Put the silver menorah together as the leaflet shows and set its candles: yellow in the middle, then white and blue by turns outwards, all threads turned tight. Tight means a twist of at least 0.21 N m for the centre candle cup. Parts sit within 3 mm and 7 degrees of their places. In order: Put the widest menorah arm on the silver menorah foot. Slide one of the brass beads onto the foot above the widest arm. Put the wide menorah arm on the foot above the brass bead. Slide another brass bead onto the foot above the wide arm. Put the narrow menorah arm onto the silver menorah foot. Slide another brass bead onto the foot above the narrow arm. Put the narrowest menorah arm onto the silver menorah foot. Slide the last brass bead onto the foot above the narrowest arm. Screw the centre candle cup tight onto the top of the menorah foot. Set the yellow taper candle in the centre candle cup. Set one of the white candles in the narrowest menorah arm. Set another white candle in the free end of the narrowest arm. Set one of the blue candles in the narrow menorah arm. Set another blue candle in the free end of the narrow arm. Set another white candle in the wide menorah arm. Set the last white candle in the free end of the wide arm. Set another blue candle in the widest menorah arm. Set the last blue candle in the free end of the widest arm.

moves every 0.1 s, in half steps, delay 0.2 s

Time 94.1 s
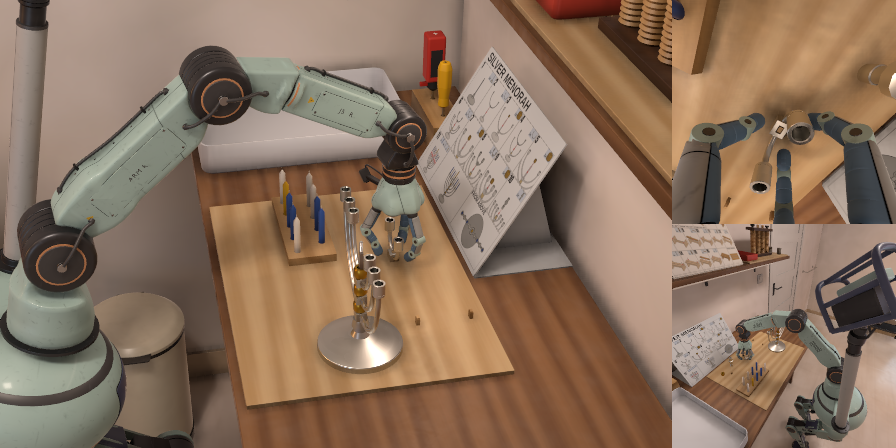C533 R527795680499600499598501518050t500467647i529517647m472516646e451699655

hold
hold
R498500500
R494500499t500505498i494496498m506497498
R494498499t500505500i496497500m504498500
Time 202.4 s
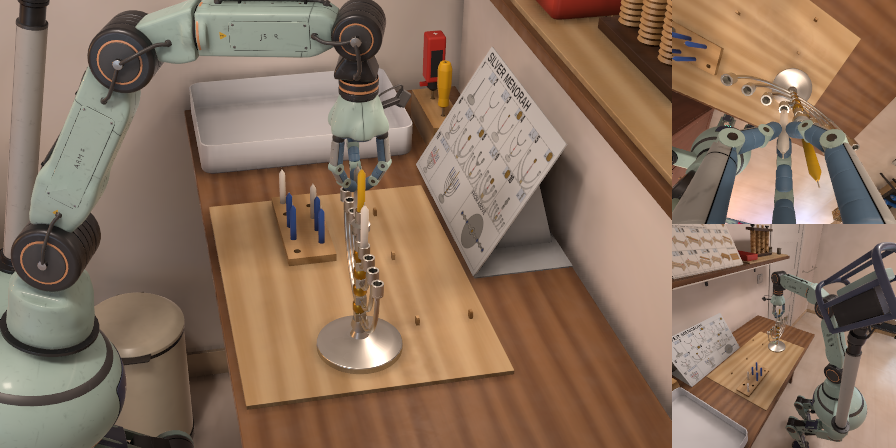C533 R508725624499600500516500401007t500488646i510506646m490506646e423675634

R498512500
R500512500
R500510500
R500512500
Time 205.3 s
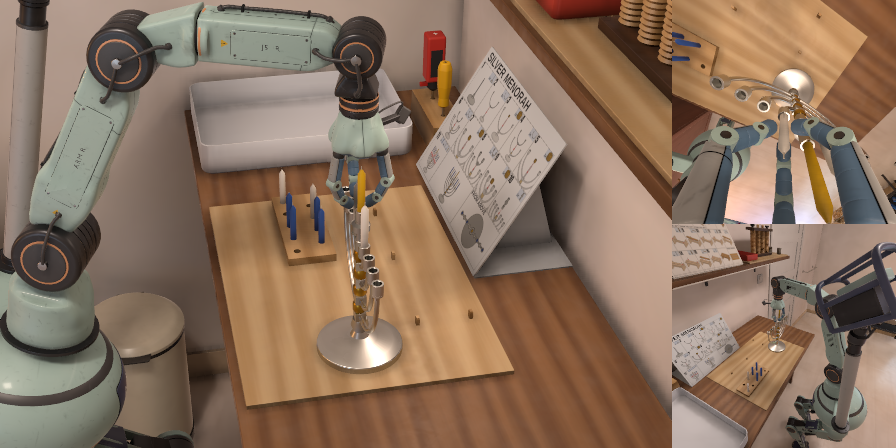C533 R508732623499600500516500401019t500482646i515509646m485508646e422675634

R493442516
R485446534
R476472558
R465504577502502502500
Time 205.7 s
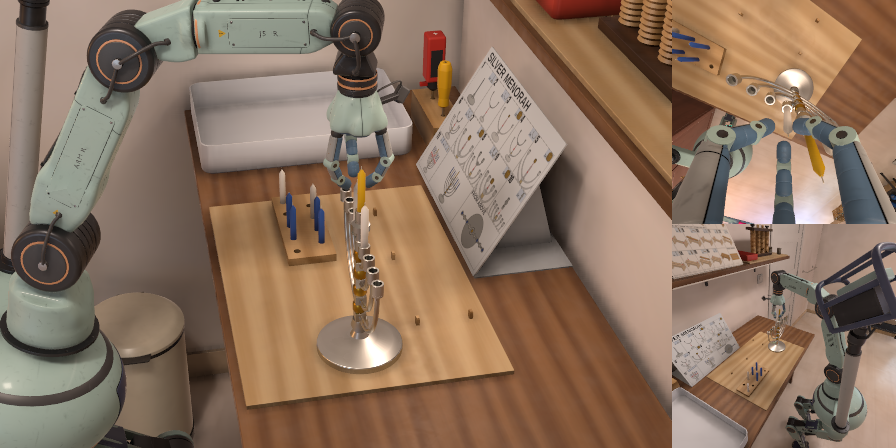C533 R507722626499600500516500401025t500479646i518510646m483510646e422675635

R462532588502508502500
R462548588500514500500
R463558586500520500500
R463562584502526500500
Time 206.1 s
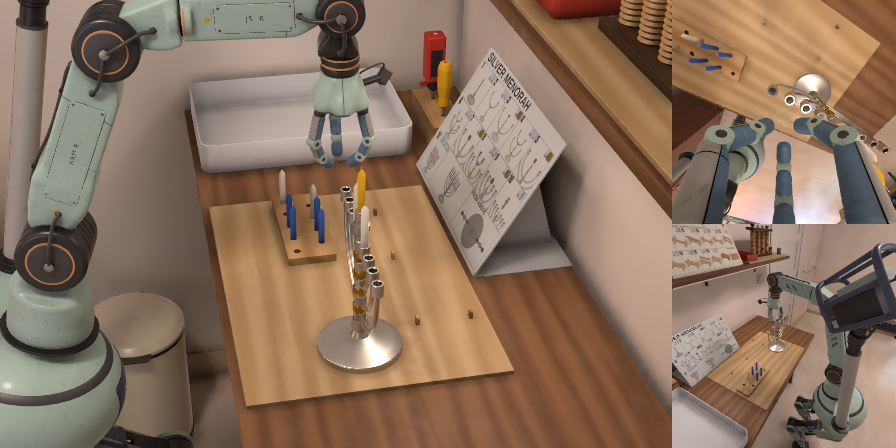C533 R500725642499600500512500401027t500479646i518511646m482510646e415672638

R466564579502528500500
R466568579500528500500
R466568579500526500500
R467568577502526500500
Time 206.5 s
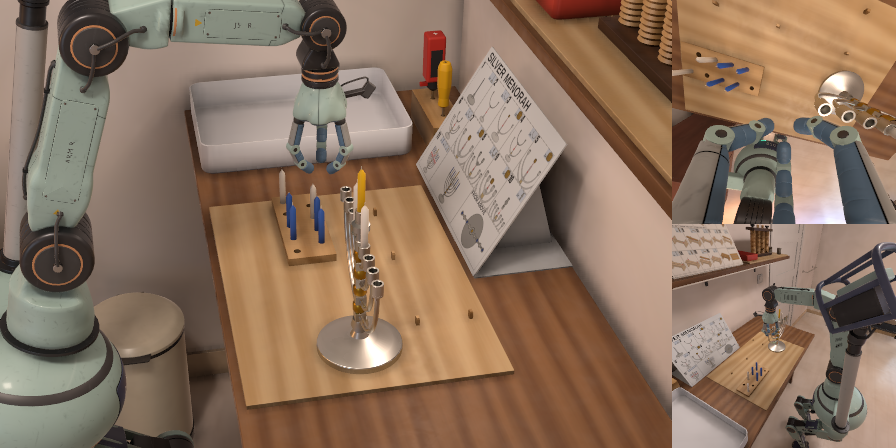C533 R492738660499600499493499400027t500479646i518511646m482510646e409670639

R467570577502526500500
R469572574502526500500
R470574572502528500500
R471576567502528500500
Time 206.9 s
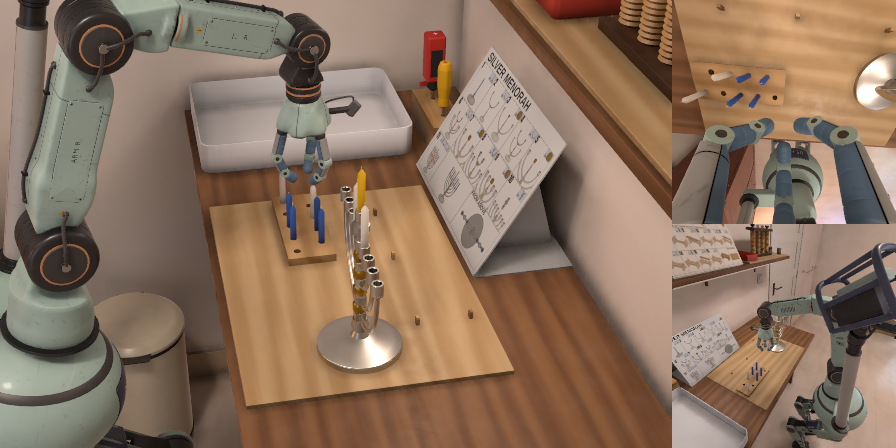C533 R485752675499600499476499403027t500479646i518511646m482510646e409670640

R478574550502522500500
R486570530500516500500
R493564514
R499558504502502500500
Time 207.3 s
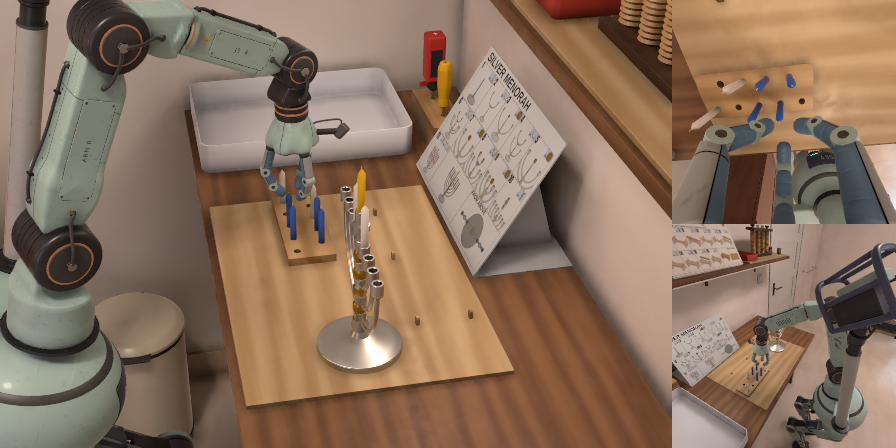C533 R479770690499600499457499410027t500478646i518511646m482510646e413672645

R500550500
R500542498
R500524500
hold
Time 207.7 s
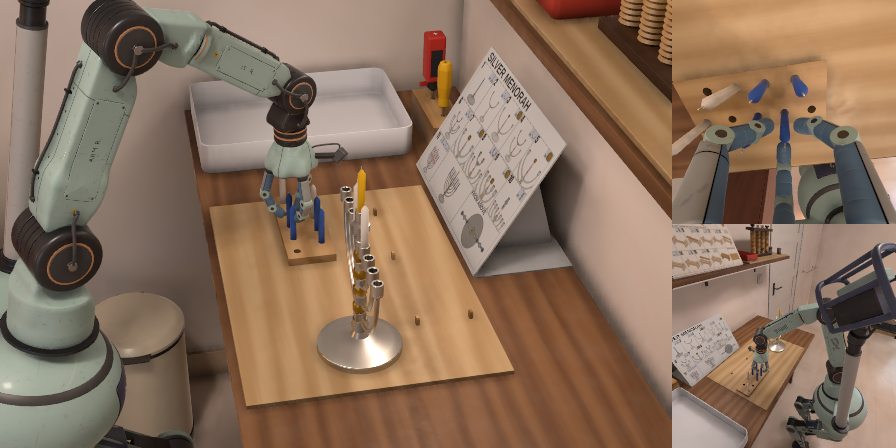C533 R479782691499600499455499411027t500478646i518511646m482510646e418674648

hold
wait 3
R500500498t500504500i496498500m504498500
hold
Rt500504501i496498500m504498500
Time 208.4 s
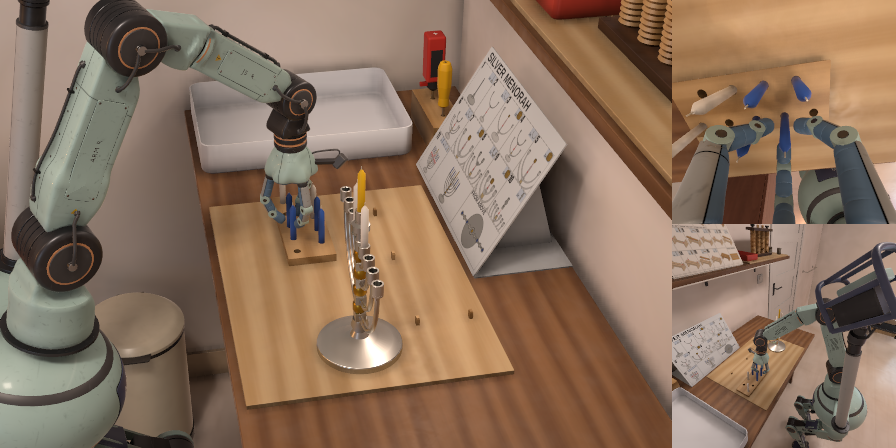C533 R479784691500600500455499411027t500478646i518511646m482510647e419675649

Rt500504501i496498500m504498500
Rt500504500i496498500m504498500
Rt500505500i496497500m504497500
Rt500505500i496497500m504497500
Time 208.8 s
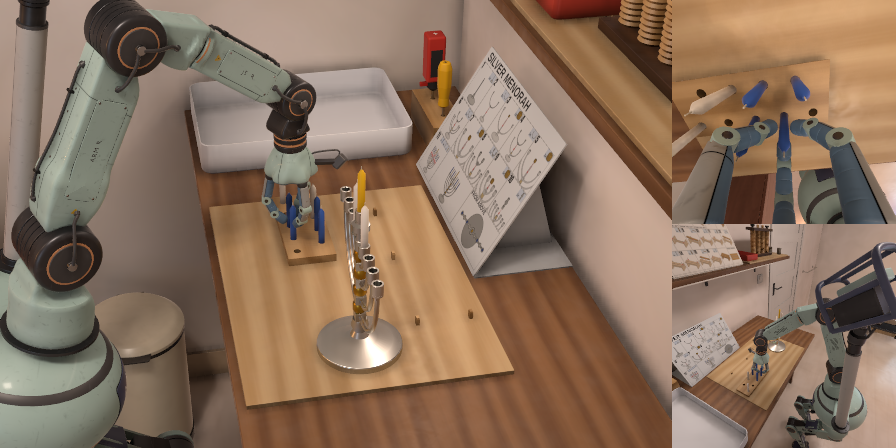C533 R479784691500600500455499411017t500483647i514508646m486508647e419675649

Rt500505500i496497500m505497500
Rt500502498i497498498m503498498
Rt500506496i492495494m508495494
Rt500510494i487492491m513493491
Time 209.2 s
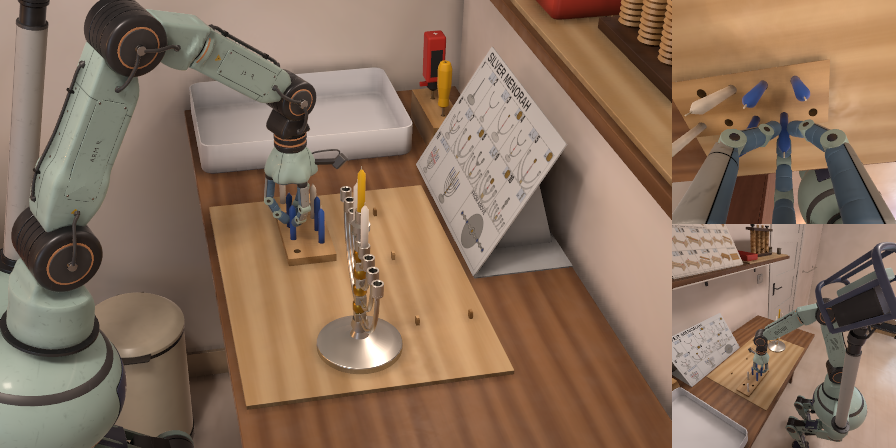C533 R479784691500600500455499411009t500488648i511506647m490506648e419675649

Rt500511495i487493492m513493492
hold
Rt500510495
hold
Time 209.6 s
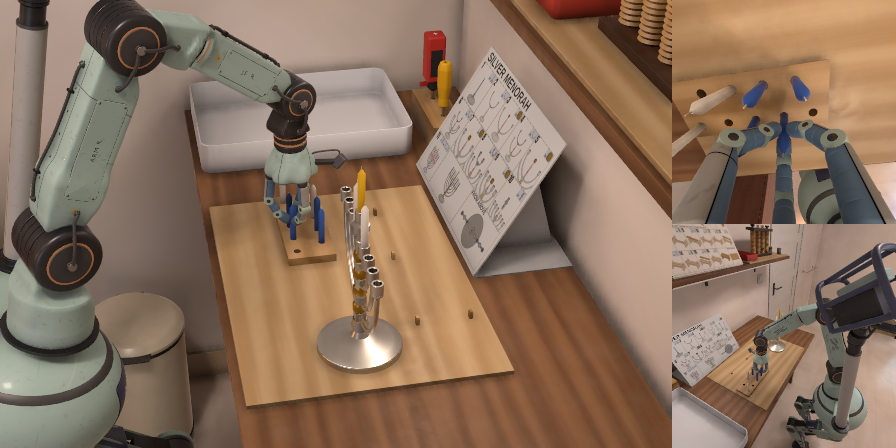C533 R479784691500600500455499411007t500488646i510506646m491505646e419675649

hold
R500480500
R500456498
R501440494500502500500
R501428485500504500500
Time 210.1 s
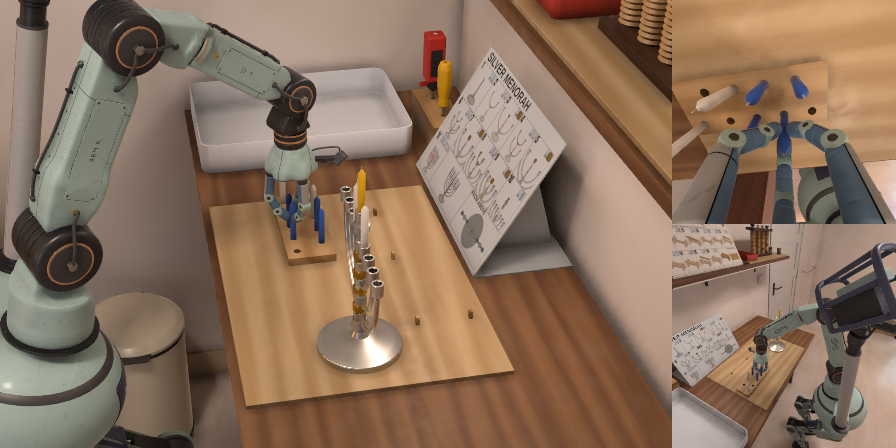C533 R479781691500600500455499411007t500489646i510506646m491506646e418674648

R503418467500506502500
R504412450500508502500
R505410440500510500500
R507416435498510500500
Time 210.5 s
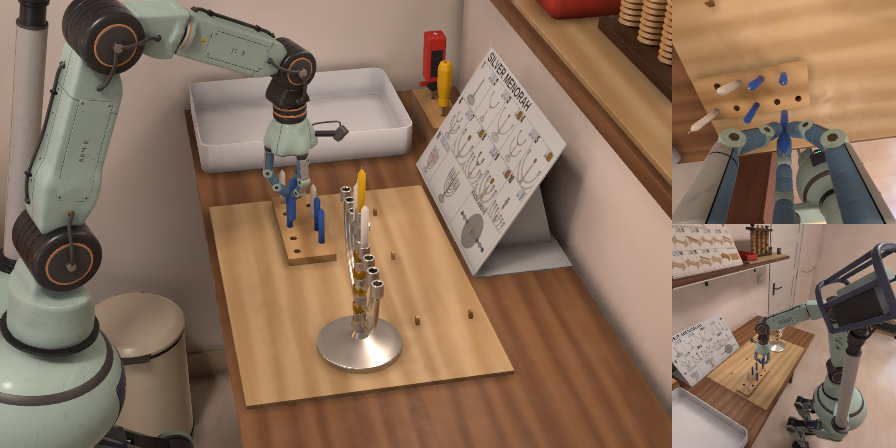C533 R479765685499600500452500412007t500489646i510506646m491506646e412671643

R510420430498508500500
R513424428498508500500
R514424423498508500500
R516426423498508500500
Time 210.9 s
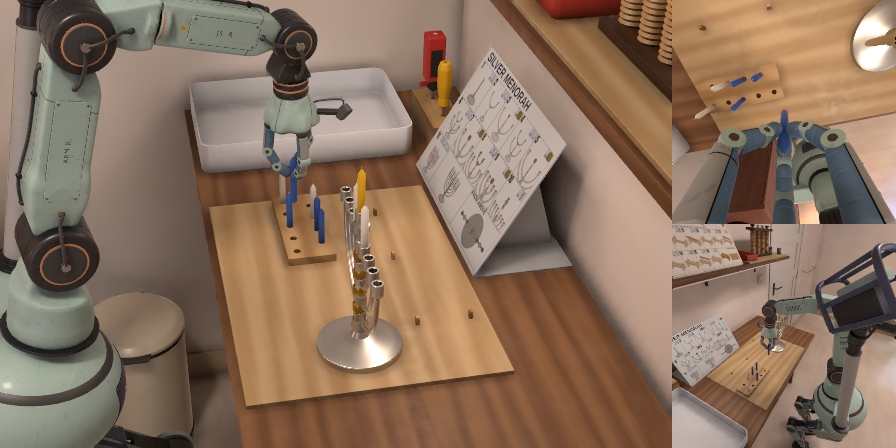C533 R481746671500600500446500416007t500489646i510506646m491506646e403669638

R518426422498510500500
R521430424498510500500
R523430424498508500500
R526432423498508500500
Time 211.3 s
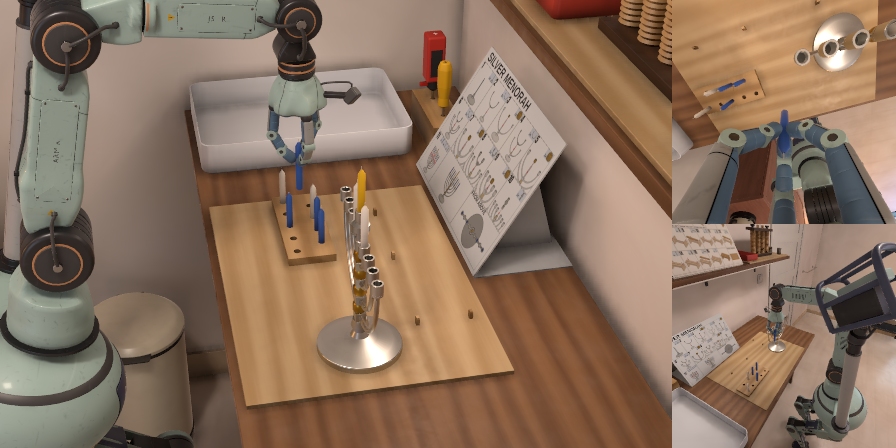C533 R484730654499600500440500420007t500489646i510506646m491506646e399668637

R528434422498508500500
R532436422498508500500
R534438421498508500500
R538440418500510500500
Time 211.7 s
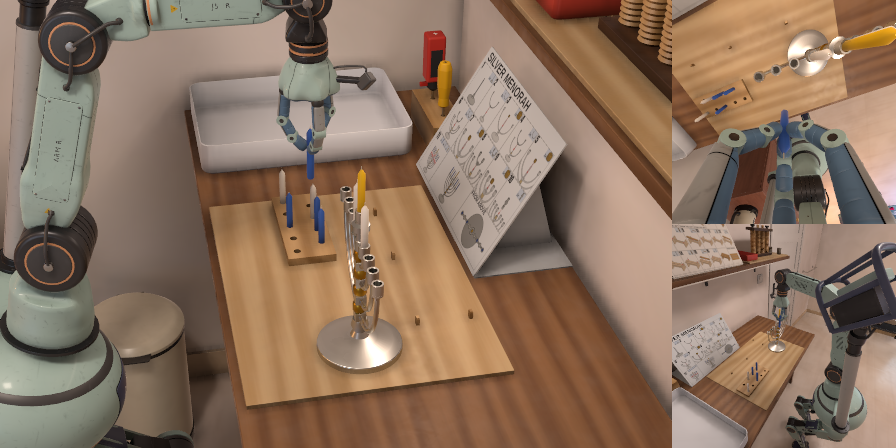C533 R490715637499600500435500424007t500489646i510506646m491506646e404669637

R542450417500510500500
R547458414498508500500
R553478413498508500500m512492493
R553500415498508500500
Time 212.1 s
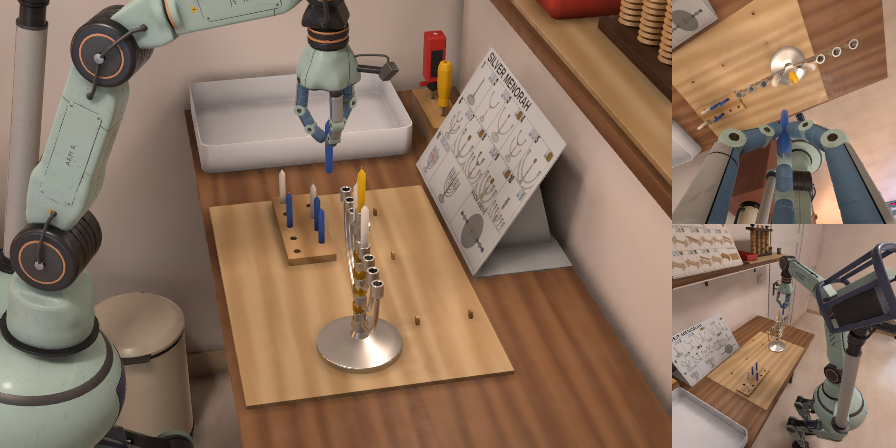C533 R498702619499600501430500428007t500489646i510506646m491506646e417672634

R550534428498508500500
R541566444498508500500
R527584466500508498500
R514590481500508498500
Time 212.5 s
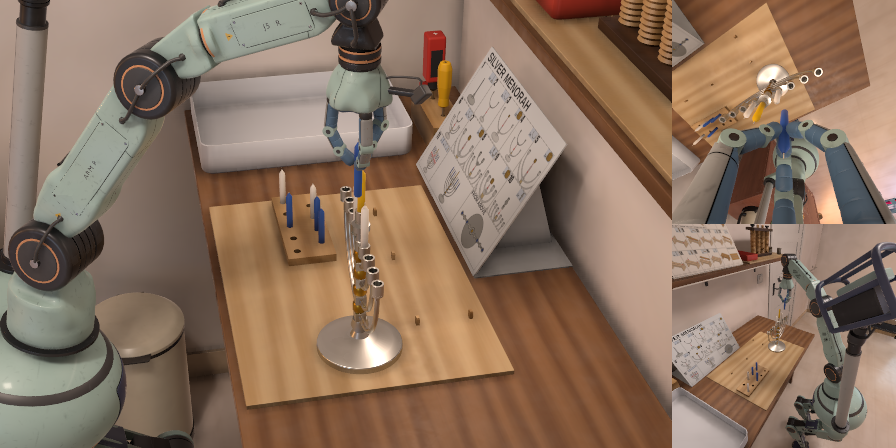C533 R508705602499600500426499433007t500489646i510506646m491505646e434681625

R507574492498506500500
R502552500498504500500
R500526500
hold
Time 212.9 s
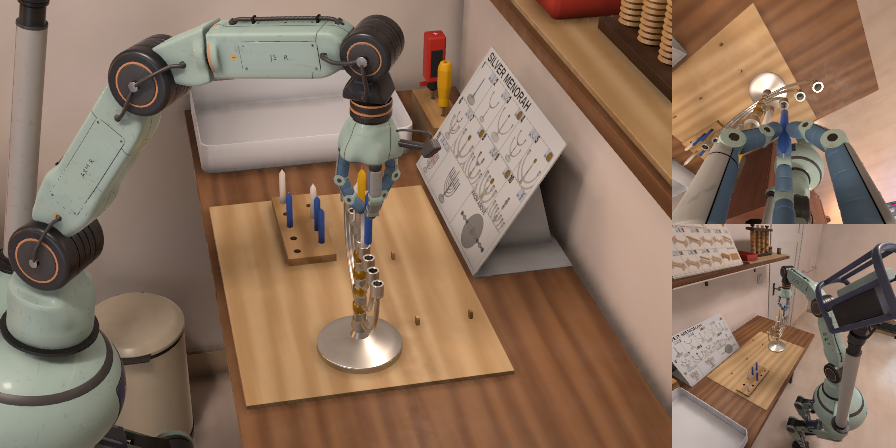C533 R511722599498600500423499436007t500489646i510506646m491505646e432680625

R500500500
hold
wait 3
R500502500
R500506500502500500500
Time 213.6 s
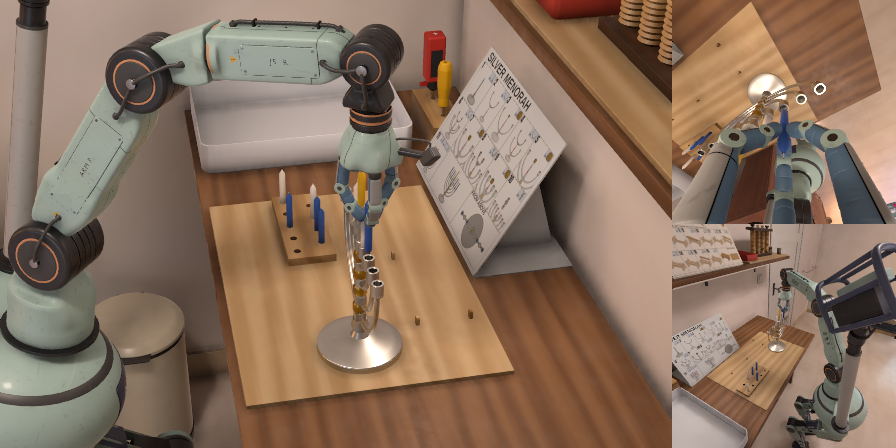C533 R511724599499600500422499437007t500489646i510506646m491505646e431679626

R500510502
R500512500
R500512500
R500512500
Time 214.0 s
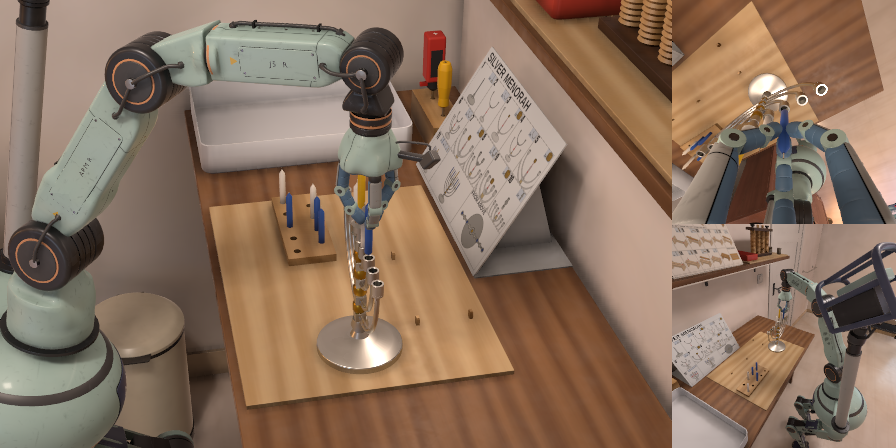C533 R511726599499600500422500437007t500489646i510506646m491505646e431679626

R500512500
R500512500
R500510500
R500510500
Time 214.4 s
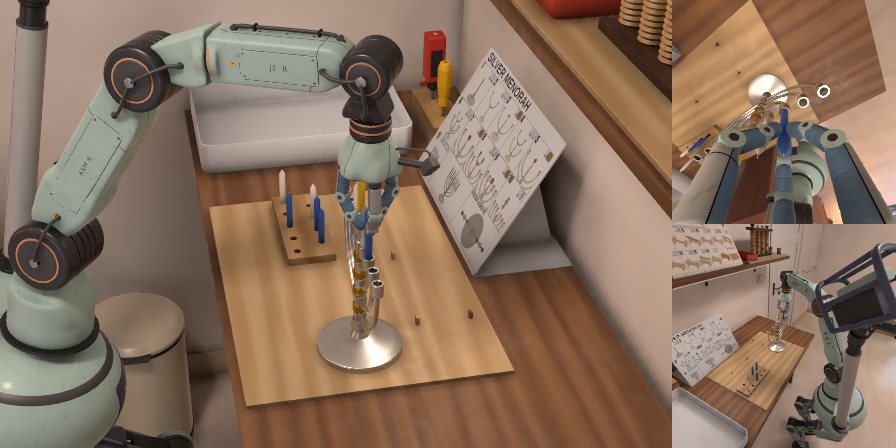C533 R511729599499600501422500437007t500489646i510506646m491505646e430679626

R500512500
R500512500
R500510500
R500506500
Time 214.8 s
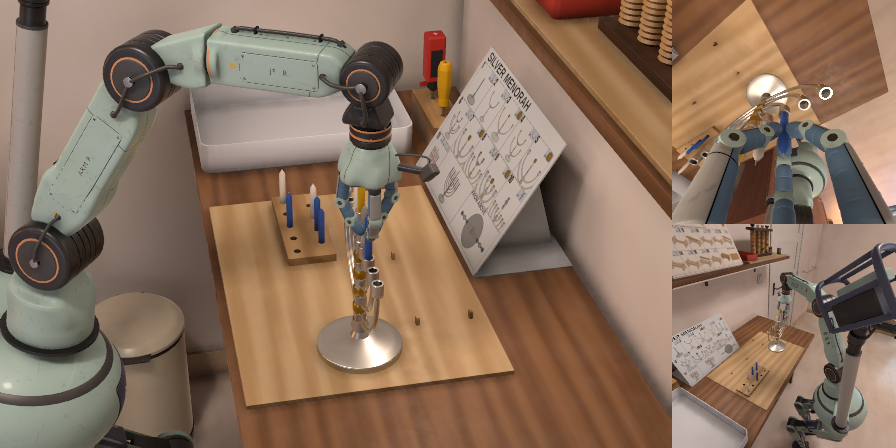C533 R511731599499600501422500437007t500489646i510506646m491505646e430679626

hold
hold
Rt500508496i490495495m509494494
Rt500503499i497498499m503498499
Rt500499500i501500500m499501500
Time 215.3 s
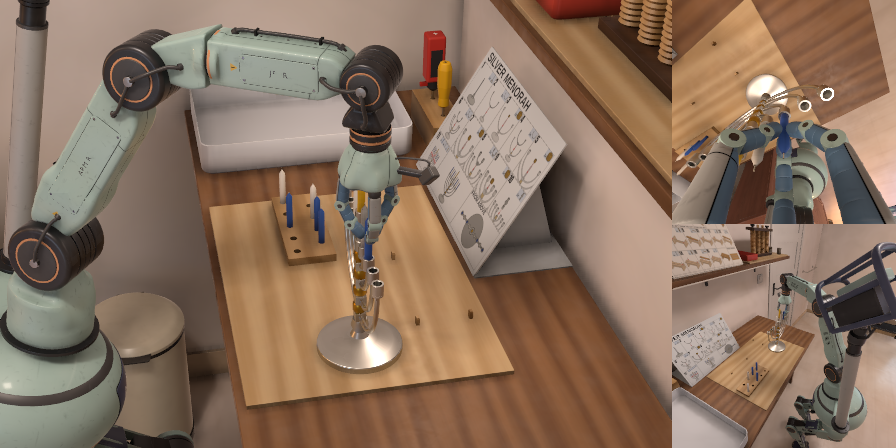C533 R511732599499600501422500437007t500489646i510506646m491505646e430679626

Rt500497500i503501500m497501500
Rt500495500i504502500m496502500
Rm497502500
Rm497502500
Rt500499500i501501500
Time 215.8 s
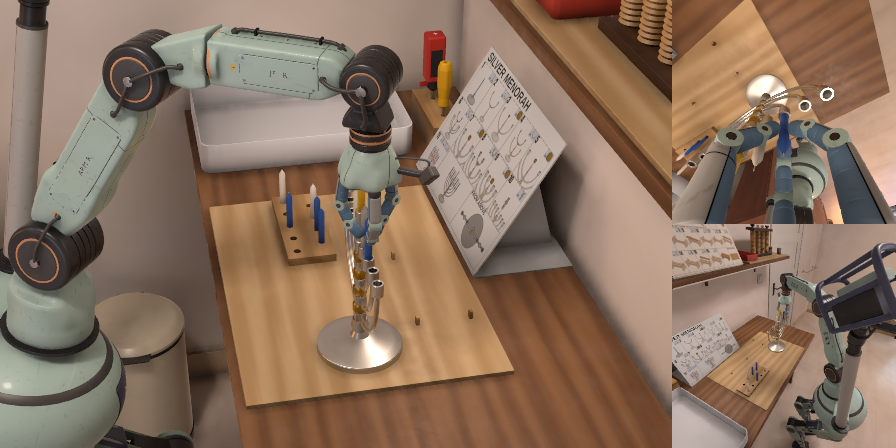C533 R511732599499600501422500437013t500485647i513507646m488507646e430679626

Rt500499500
hold
hold
Ri501500500
